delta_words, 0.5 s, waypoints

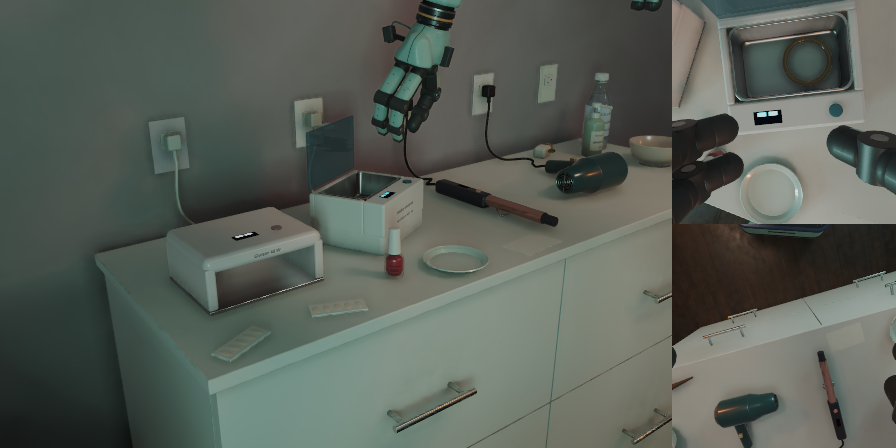R 542 38 1039, 0 100 0, -97 0 -26, 152, tips 0 -92 177, 15 90 178, -15 90 178. L 108 245 1113, -26 96 9, 54 7 84, 60, tips 0 42 168, 15 -41 169, -15 -41 169. Camera 457, -1 35 94, 100 3 0

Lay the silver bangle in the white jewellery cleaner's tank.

done
